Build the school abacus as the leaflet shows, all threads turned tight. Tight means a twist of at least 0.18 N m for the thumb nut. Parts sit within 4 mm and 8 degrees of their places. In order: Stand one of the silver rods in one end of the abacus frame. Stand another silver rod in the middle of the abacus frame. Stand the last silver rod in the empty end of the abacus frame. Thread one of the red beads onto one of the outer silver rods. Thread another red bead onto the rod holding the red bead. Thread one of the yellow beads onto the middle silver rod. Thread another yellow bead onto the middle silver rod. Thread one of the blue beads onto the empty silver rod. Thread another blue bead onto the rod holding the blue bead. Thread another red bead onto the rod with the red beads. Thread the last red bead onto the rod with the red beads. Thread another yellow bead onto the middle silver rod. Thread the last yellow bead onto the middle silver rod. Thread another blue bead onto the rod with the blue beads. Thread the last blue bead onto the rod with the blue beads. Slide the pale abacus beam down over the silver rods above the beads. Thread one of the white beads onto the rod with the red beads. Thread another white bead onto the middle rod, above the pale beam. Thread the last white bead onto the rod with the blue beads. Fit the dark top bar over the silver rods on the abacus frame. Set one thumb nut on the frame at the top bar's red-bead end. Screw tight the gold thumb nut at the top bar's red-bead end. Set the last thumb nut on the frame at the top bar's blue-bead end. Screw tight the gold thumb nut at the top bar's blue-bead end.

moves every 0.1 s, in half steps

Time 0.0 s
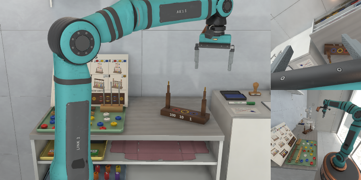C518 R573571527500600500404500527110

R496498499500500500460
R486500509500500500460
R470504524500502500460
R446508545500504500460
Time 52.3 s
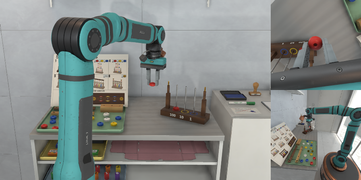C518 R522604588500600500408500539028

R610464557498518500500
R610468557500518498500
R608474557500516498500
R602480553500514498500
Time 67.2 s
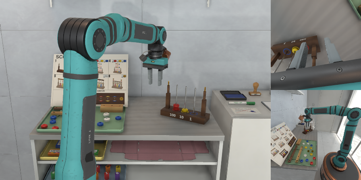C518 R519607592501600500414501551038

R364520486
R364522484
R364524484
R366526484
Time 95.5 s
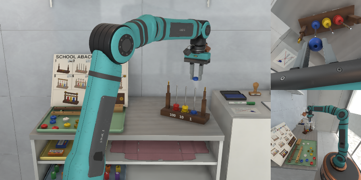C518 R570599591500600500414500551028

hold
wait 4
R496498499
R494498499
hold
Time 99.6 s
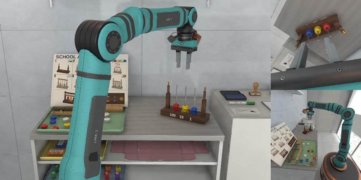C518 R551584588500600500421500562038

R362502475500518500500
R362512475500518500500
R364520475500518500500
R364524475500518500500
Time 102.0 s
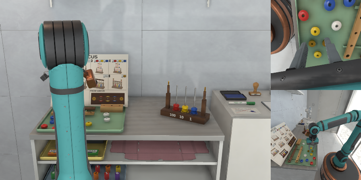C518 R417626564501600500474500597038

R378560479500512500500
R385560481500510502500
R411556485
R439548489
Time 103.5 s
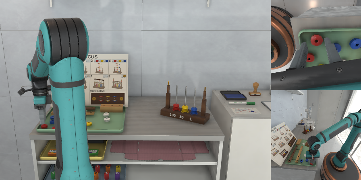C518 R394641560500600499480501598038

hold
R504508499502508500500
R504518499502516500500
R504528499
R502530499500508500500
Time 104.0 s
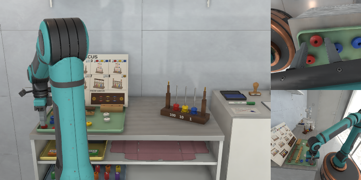C518 R395644561500600500486500599038

R502526499
R502518499
R500510498
R500504498
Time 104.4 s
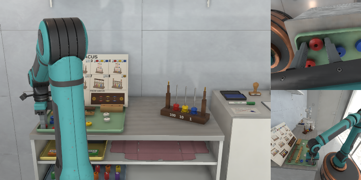C518 R395648561500600500488500599038

hold
hold
R502498499500500500462
hold
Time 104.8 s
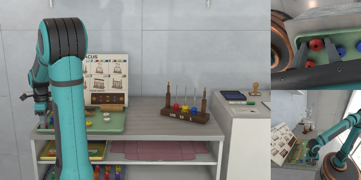C518 R395648561500600500488500599035

hold
hold
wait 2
R502476499
R508452500
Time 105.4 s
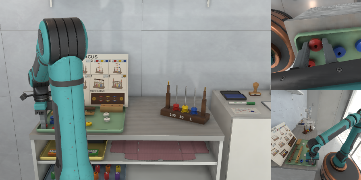C518 R395647561500600500488500599029

R532426506500496500500
R559414512500492500500
R587414521500486500500
R605422525500482500500
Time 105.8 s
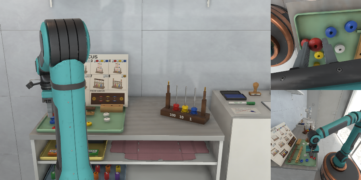C518 R405633563499600500482500598029

R617432528500478498500
R622440530500476498500
R626446532500476498500
R628452533500476498500
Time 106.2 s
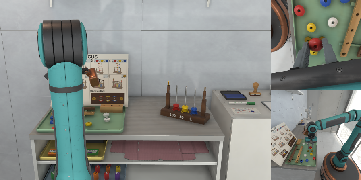C518 R426623569499600499469500595029

R630454533500476498500
R630458531500476498500
R632460532500476498500
R632462532500476498500
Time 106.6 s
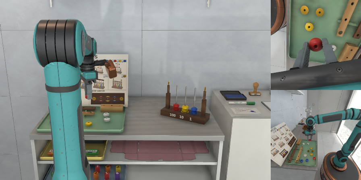C518 R448616575499600499455500590029

R632464534502476499500
R632466534500476498500
R634468534500476498500
R634468534500476498500
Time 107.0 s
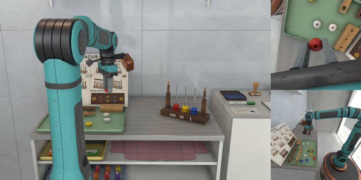C518 R470610581500600500443500582029

R634472534500476498500
R634472534500476498500
R634472534500476498500
R634474534500476498500
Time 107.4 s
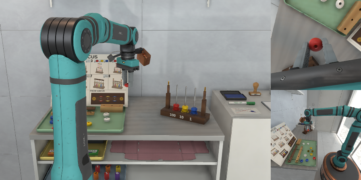C518 R493606587500600500432500573029

R634476534500476498500
R634476534500476500500
R634478534500476500500
R634478534500478500500
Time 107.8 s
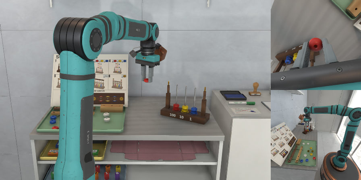C518 R515602593499600500422500563029

R632480534500478498500
R632480534500478498500
R630484533500482498500
R622488530500486498500
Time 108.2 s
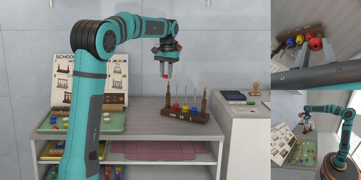C518 R538599599500600500415500553029

R601494524
R572500517
R539500509
R516500504500498500500
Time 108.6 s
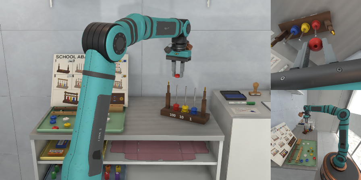C518 R550599603500600500414500551029

hold
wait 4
R496496499
R494496499
hold
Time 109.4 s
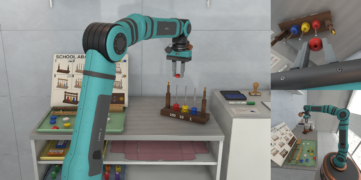C518 R550599603500600500414500550029

hold
R496498499
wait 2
R498516500
R498534500
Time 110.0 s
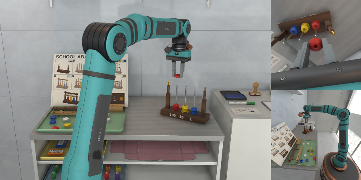C518 R550600603500600500414500550029

R498546500
R498546500
R497540497
R497540497
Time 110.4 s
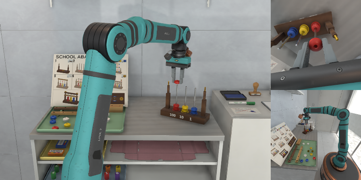C518 R550608603500600500414500550029

R499544498
R498554500
R498562500
R498564500
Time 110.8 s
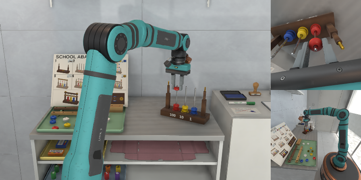C518 R550617603500600500414500550029

R499552498
R499538498500500498510
R499520498500500498509
hold
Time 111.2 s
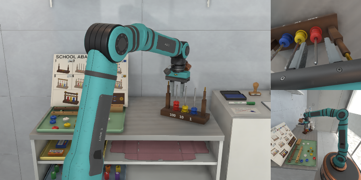C518 R550625603500600500414500550037

hold
hold
hold
R498474500
R498448500
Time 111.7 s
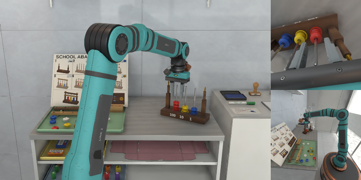C518 R550625603500600500414500550038

R496412499
R497388497
R492376490500498500500
R484378482
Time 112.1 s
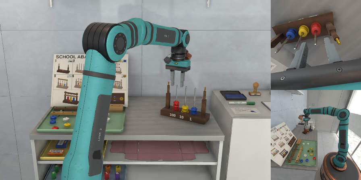C518 R550608602500600500414500550038

R462404470500496500500
R439436463500494500500
R410474454500492500500
R391498449500492500500
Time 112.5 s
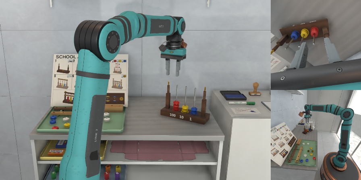C518 R541596597500600500412500547038

R377516448500490500500
R372528451500490500500
R371534454500488502500
R373538455500488502500
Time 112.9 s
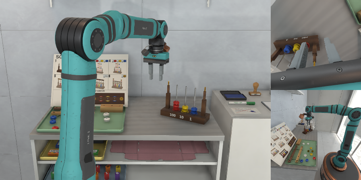C518 R520600588501600500409501542038

R373540457500488502500
R373540457500490500500
R372540459502488500500
R372540459502488500500
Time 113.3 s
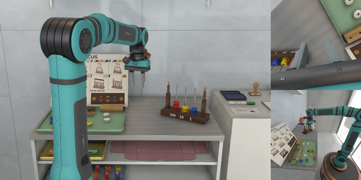C518 R498607581501600500407501536038

R372542461500486502500
R372542461500486502500
R374542461500486502500
R374540461500486502500
